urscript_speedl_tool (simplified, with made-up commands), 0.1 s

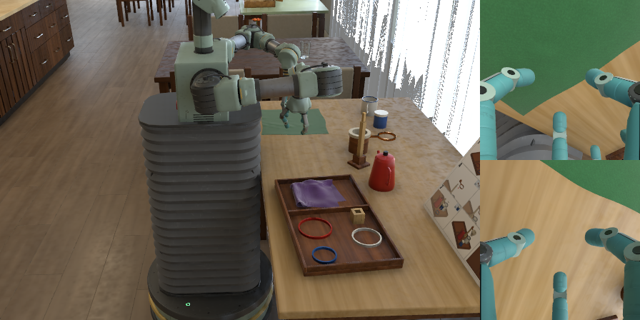R 213 795 1769, 3 96 27, 99 0 -10, 64, tips 0 -40 147, 35 20 147, -35 20 147. L 205 805 1934, 5 98 -19, 99 -7 -11, 64, tips 0 40 146, 35 -20 146, -34 -20 146. Base. Camera 883, -1 47 88, 100 2 0

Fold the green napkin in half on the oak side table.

right: speedl(in_tool([0.188, 0.000, 0.084, -0.07, -0.07, -0.45]), a=5)
right: rq_move(139)
right: set_thumb([0.000, 0.000, 0.000])
right: set_index([0.000, 0.000, 0.000])
right: set_middle([0.000, 0.000, 0.000])
left: speedl(in_tool([0.233, 0.001, -0.033, 0.16, -0.10, -0.47]), a=5)
left: rq_move(139)
left: set_thumb([0.000, 0.000, 0.000])
left: set_index([0.000, 0.000, 0.000])
left: set_middle([0.000, 0.000, 0.000])
set_base([0.000, 0.000, 0.00])
